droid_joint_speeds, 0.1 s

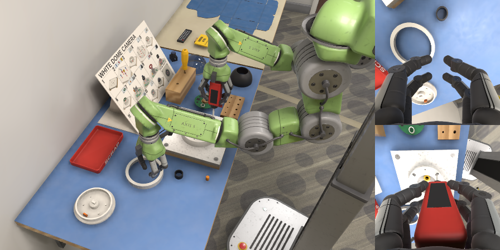R joints -37 -12 77 48 118 152 -42, 417 64 208, -2 1 -100, -96 -28 2, 32, tips 19 -23 145, 18 25 146, -18 27 146, -18 -24 145. L joints 30 -14 66 54 50 -134 4, 440 405 130, 0 0 -100, -96 28 0, 19, tips 18 18 146, 18 -18 146, -18 -18 146, -18 18 146. Torso joints 836. Base. Camera -27 900 1042, 38 -57 -72, -82 -57 2

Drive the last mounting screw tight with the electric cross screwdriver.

[0.00, 0.02, -0.05, 0.02, 0.02, -0.03, 0.03, 0.86, 0.000, 0.000, 0.000, 0.000, 0.000, 0.000, 0.000, 0.000, 0.000, 0.000, 0.000, 0.000, 0.00, 0.00, 0.00, 0.00, 0.00, 0.00, 0.00, 0.84, 0.000, 0.000, 0.000, 0.000, 0.000, 0.000, 0.000, 0.000, 0.000, 0.000, 0.000, 0.000, 0.000, 0.000, 0.000, 0.00]
